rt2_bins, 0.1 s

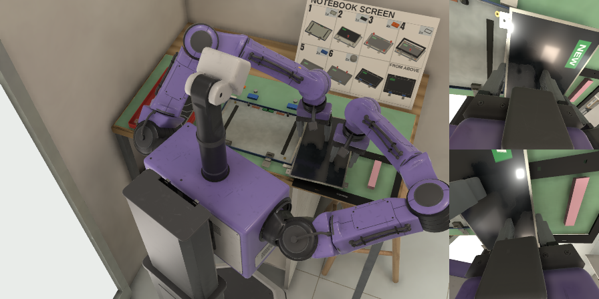R 424 -149 63, -6 11 -99, 36 -92 -13, 46. L 457 -27 62, 4 -7 -100, 37 -93 8, 72. Base. Camera -424 -513 1228, 44 44 -78, 65 -75 -6

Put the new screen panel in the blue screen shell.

0 131 133 128 128 128 143 135 125 133 128 128 128 143 65 128 128 128
